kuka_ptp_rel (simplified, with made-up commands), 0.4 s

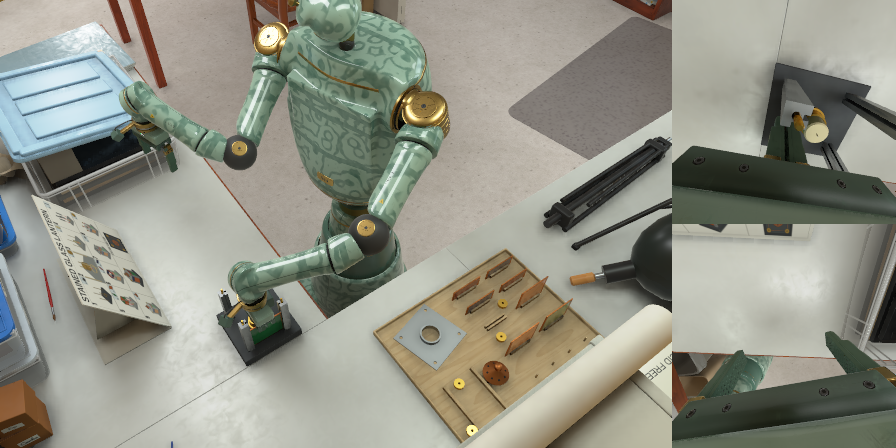R joints 63 -22 58 110 47 155 40, 408 -398 1041, 0 0 -100, 0 -100 0, 110. L joints 73 15 -85 56 -135 93 -2, 562 132 889, -1 0 -100, -28 -96 0, 2. Torso joints 399. Base. Camera 958 755 2142, -48 -42 -77, -64 77 -2

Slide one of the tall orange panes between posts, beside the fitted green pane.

L: PTP_REL {A1 -0.03, A2 -0.08, A3 0.01, A4 -0.19, A5 0.01, A6 -0.08, A7 -0.08}
L: GRIP(26.1)
